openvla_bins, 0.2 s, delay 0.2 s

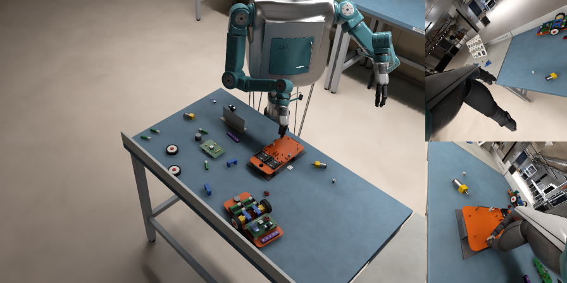R 322 -34 1939, -1 75 66, -13 65 -74, 1, tips 15 35 125, 16 56 126, 7 45 63. L 670 -192 1730, 0 72 69, -6 -69 72, 96, tips 15 12 123, 21 -106 124, 4 -106 125. Base. Camera 1389, 0 -72 -69

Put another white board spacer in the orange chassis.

128 132 132 128 128 128 0 128 124 129 128 131 130 128 128 128 128 128 128 128 128 128 255 128 128 128 128 128 128 128 128 128 128 128 128
